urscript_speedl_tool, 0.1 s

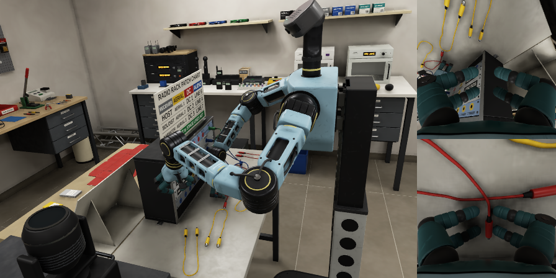R -9 814 1242, 3 100 -1, -36 0 -93, 18, tips 19 -17 109, 19 17 109, -19 17 109, -19 -17 109. L -165 570 943, -14 92 36, -93 0 -36, 21, tips 19 18 109, 19 -19 109, -19 -19 109, -19 19 109. Base. Camera 1607, -3 38 92, 100 8 0

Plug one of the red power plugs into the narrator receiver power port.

speedl(in_tool([0.003, 0.001, 0.013, 0.00, 0.00, 0.00]), a=5) # right
rq_move(214) # right
set_thumb([0.000, 0.000, 0.000]) # right
set_index([0.000, 0.000, 0.000]) # right
set_middle([0.000, 0.000, 0.000]) # right
set_ring([0.000, 0.000, 0.000]) # right
speedl(in_tool([0.000, 0.000, 0.000, 0.00, 0.00, 0.00]), a=5) # left
rq_move(207) # left
set_thumb([0.000, 0.000, 0.000]) # left
set_index([0.000, 0.000, 0.000]) # left
set_middle([0.000, 0.000, 0.000]) # left
set_ring([0.000, 0.000, 0.000]) # left
set_base([0.000, 0.000, 0.00])
